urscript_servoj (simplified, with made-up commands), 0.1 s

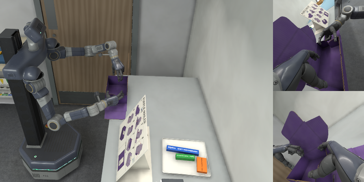R joints 28 29 -21 87 81 -59 22, 584 -97 885, 7 99 -14, 100 -6 8, 85, tips 20 -2 125, 24 97 126, 8 97 125, -9 40 65, -22 39 59. L joints 24 83 -56 70 81 -82 -16, 588 58 919, 1 -1 -100, -54 84 -2, 84, tips 15 3 124, 24 -96 125, 6 -96 125, -10 -40 66, -21 -39 59. Torso joints 399. Base. Camera 711 -1566 2001, 2 80 -60, 100 1 4
right: servoj([0.4921, 0.5133, -0.3703, 1.5198, 1.4141, -1.0353, 0.3922])
right: rq_move(30)
right: set_thumb([0.020, -0.002, 0.125])
right: set_index([0.024, 0.097, 0.126])
right: set_middle([0.008, 0.097, 0.125])
right: set_ring([-0.009, 0.040, 0.065])
right: set_little([-0.022, 0.039, 0.059])
left: servoj([0.4102, 1.4556, -0.9770, 1.2211, 1.4124, -1.4357, -0.2780])
left: rq_move(31)
left: set_thumb([0.015, 0.003, 0.124])
left: set_index([0.024, -0.096, 0.125])
left: set_middle([0.006, -0.096, 0.125])
left: set_ring([-0.010, -0.040, 0.066])
left: set_little([-0.021, -0.039, 0.059])
set_torso([0.399])
set_base([0.000, 0.000, 0.0000])

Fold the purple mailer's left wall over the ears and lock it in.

right: servoj([0.5006, 0.5474, -0.3626, 1.5653, 1.3786, -1.0510, 0.4863])
right: rq_move(26)
right: set_thumb([0.015, -0.003, 0.125])
right: set_index([0.023, 0.096, 0.126])
right: set_middle([0.006, 0.097, 0.125])
right: set_little([-0.021, 0.039, 0.059])
left: servoj([0.3830, 1.4119, -1.0250, 1.2389, 1.3274, -1.3830, -0.1721])
left: rq_move(32)
left: set_ring([-0.010, -0.040, 0.067])
set_base([0.000, 0.000, 0.0001])
